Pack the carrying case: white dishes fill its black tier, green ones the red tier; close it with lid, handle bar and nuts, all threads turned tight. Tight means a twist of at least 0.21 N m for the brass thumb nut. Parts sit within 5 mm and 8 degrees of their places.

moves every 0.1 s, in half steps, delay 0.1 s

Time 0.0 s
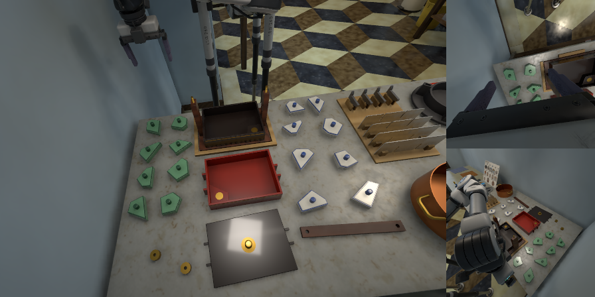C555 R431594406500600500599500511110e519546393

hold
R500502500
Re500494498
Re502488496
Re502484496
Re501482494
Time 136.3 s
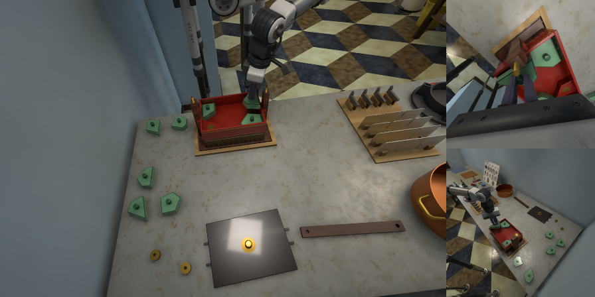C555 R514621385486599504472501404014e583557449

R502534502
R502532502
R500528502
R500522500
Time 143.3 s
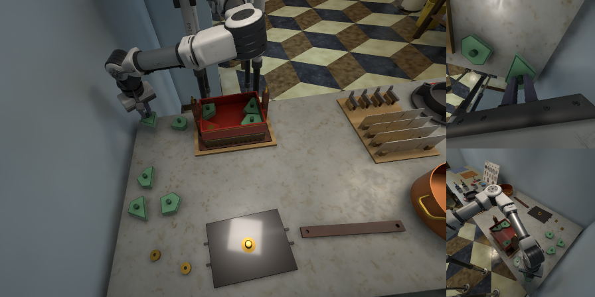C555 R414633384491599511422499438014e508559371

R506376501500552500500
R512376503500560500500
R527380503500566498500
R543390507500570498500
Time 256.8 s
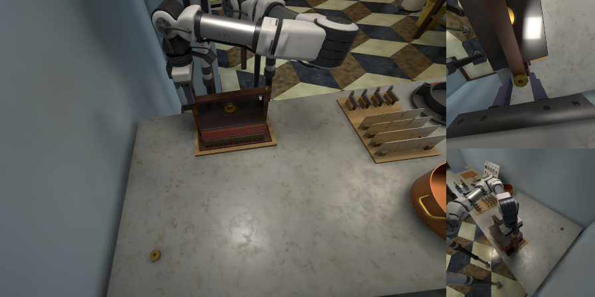C555 R464608374500600500505500400036e553563361

R500500500500384500500
R500500500500382500500
R500498500500380500500
R500498500500380500500
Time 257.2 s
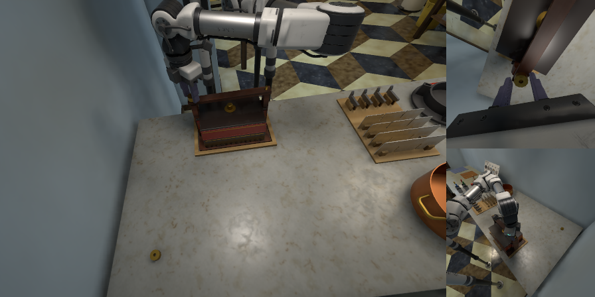C555 R464608374500600500580500440036e553557362

R500500500500380502500
R500500500500380502500e503474508
R500500500500380500500
R500500500500382500500
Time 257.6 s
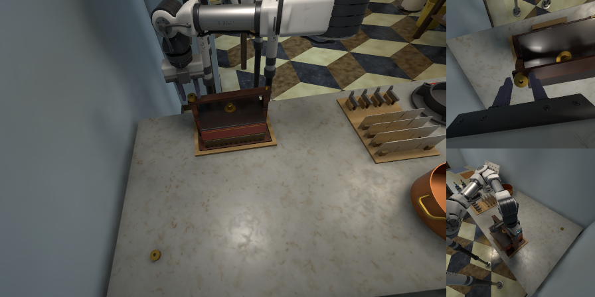C555 R464608374500600500597500524036e554550364

R500500500500382500500
R500500500500380502500
R500500500500380502500
R500500500500380502500e500494504
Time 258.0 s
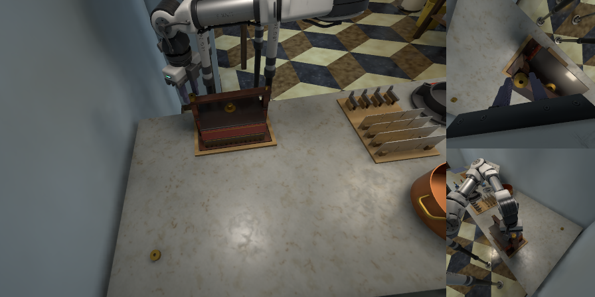C555 R464608374501600500544500590036e553541366

R500500500500380500500
R500500500500380502500e502506500
R500500500500380500500e502502500
R500500500500380500500e502506498
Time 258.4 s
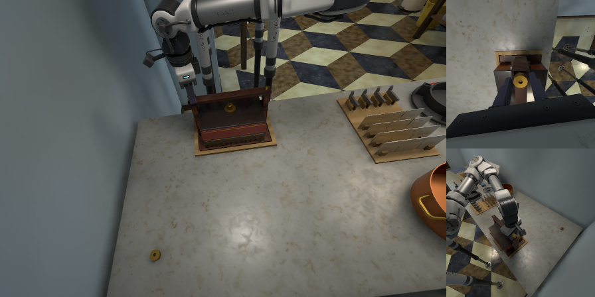C555 R464608374501600500469500595036e553539367

R500500500500382500500e500500500
R500500500500382502500e502496504
R500500500500380500500e502500500
R500500500500380500500e498494502
